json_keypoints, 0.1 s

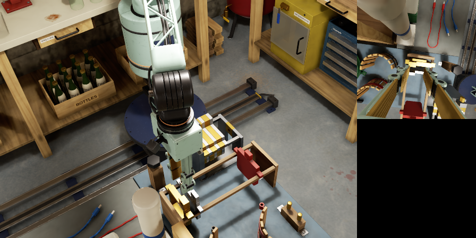R 963 -411 255, -1 -1 -100, -100 1 1, 44. Base. Camera 1597 -715 1227, -62 31 -72, 52 85 -8
{"arm": {"points": [964.8, -409.1, 375.2, 995.4, -410.8, 254.8, 931.1, -410.4, 255.6]}, "base": [0.0, 0.0, 0.000]}

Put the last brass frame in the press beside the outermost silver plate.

{"arm": {"points": [978.2, -427.8, 323.9, 1010.4, -428.1, 204.0, 946.1, -427.7, 203.9]}, "base": [0.0, -0.1, 0.000]}
